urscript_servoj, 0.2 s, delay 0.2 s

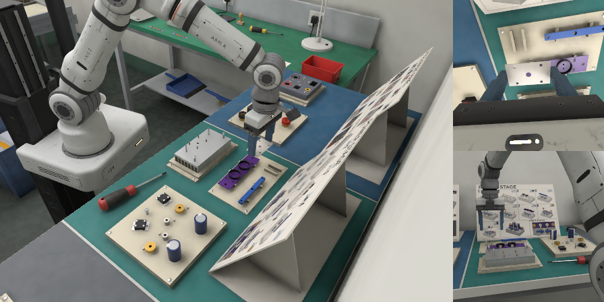R joints -9 29 91 0 60 26, 618 87 93, 0 1 -100, -29 -96 -1, 71. Torso joints 418. Camera 790 -610 671, -28 71 -65, 92 39 3
servoj([-0.1511, 0.5034, 1.5944, 0.0087, 1.0458, 0.4456])
rq_move(90)
set_torso([0.418])

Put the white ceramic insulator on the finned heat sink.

servoj([-0.1817, 0.2387, 1.9997, 0.0013, 0.9100, 0.4439])
rq_move(102)
